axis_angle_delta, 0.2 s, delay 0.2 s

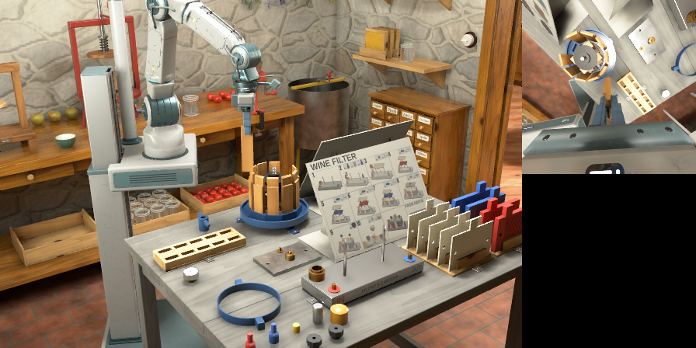R 334 -318 331, -1 -1 -100, -14 -99 1, 7. Base. Camera 200 -2069 882, 9 93 -37, 99 -11 -2

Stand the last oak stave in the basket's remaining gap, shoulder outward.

position: 8.0 6.5 3.7; rotation: 0.02 -0.03 -1.00 10.4; gripper: 0.0
base: 0.0 0.0 0.0
